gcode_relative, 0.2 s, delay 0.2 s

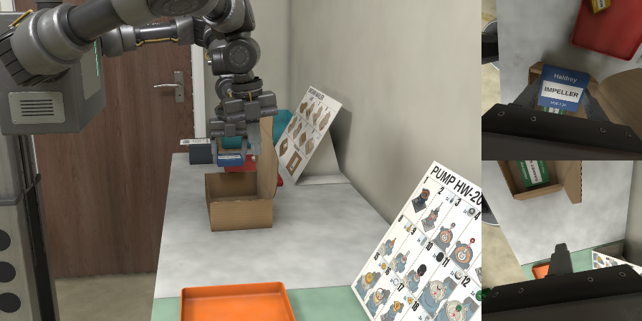R 527 -251 251, 14 0 -99, 99 3 14, 0. L 489 108 126, 0 0 -100, 100 4 0, 75. Base. Camera 402 -1291 536, 8 96 -28, 100 -9 -2

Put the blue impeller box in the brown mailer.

T2 G91 G1 X2.0 Y-11.0 Z-40.2 A0.0 B0.0 C0.0 S65.5
